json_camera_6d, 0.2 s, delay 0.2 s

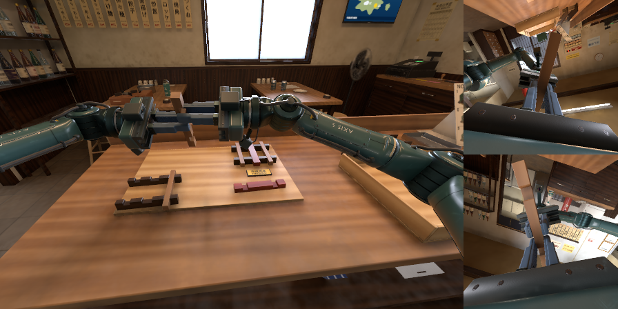R -99 -86 374, -100 0 0, 0 87 -49, 15. L -105 -72 399, 100 -1 2, -2 -88 48, 15. Base. Head -13 31. Camera 415, 0 -86 -52
{"right": {"position": [-0.099, -0.086, 0.374], "rotation": [-0.002, 0.487, 0.873, 0.003, 0.873, -0.487], "gripper": 0.015}, "left": {"position": [-0.105, -0.072, 0.399], "rotation": [-0.010, 0.483, 0.875, -0.020, -0.875, 0.483], "gripper": 0.015}, "base": [0.000, 0.000, 0.000], "head": [-0.226, 0.541]}

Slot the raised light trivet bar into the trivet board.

{"right": {"position": [-0.099, -0.084, 0.374], "rotation": [-0.002, 0.488, 0.873, 0.003, 0.873, -0.488], "gripper": 0.029}, "left": {"position": [-0.105, -0.072, 0.399], "rotation": [-0.010, 0.483, 0.875, -0.021, -0.875, 0.483], "gripper": 0.000}, "base": [0.000, 0.000, 0.000], "head": [-0.224, 0.541]}
